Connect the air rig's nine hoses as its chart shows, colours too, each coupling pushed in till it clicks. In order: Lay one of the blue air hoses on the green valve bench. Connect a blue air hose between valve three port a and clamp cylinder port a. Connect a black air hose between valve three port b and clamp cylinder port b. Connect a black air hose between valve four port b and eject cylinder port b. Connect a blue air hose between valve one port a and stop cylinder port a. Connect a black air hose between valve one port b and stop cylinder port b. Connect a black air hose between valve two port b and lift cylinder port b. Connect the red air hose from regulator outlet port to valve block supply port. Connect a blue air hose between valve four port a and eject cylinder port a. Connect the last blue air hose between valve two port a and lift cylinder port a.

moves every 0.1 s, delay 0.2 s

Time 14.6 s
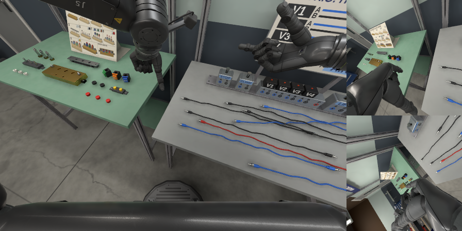C555 R547540333406482528499586551072t515488623i516605624m506544574r490540566l478539560e635548244 L483573344507600494545492411072t515512623i516395624m506456574r490460566l478461560e428488289 E500554

R502547486511480453500e496488516
R506534485510484461500e497487509 L498499499
R509527486508486467500e498489505
R513522488507488470500e497488504
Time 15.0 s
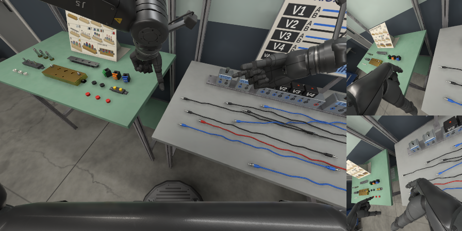C555 R547562328409541503532567567072t515488623i516605624m506544574r490540566l478539560e634544251 L483573344507600494545491411072t515512623i516395624m506456574r490460566l478461560e428488289 E500554

R516519490506489471500e498488503
R518516492505490472500e499489502
R520513493505491474500e498490501
R521510494504492475500e499491500
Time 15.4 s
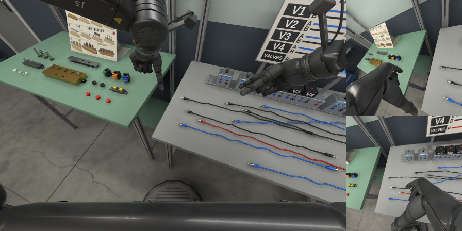C555 R555571324431573495543546578072t515488623i516605624m506544574r490540566l478539560e633540252 L483573344507600494545492411072t515512623i516395624m506456574r490460566l478461560e428488289 E500554

R521507494504493477500e498490499
R520504495503494478500e498489500
R520502495502495480500e499490498
R519501496502496482500e498490498
